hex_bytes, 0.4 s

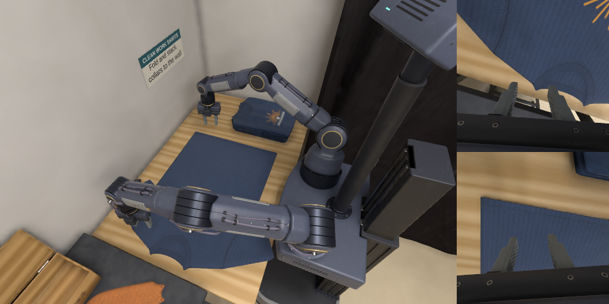R -131 844 983, 0 100 0, 99 0 -13, 45. L -363 846 419, 0 100 0, 99 -1 -13, 45. Base. Camera 980, -3 74 67, 100 5 0

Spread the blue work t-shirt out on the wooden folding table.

89D75AAE5800807A68977820718AC77FE7FAA68962800800800
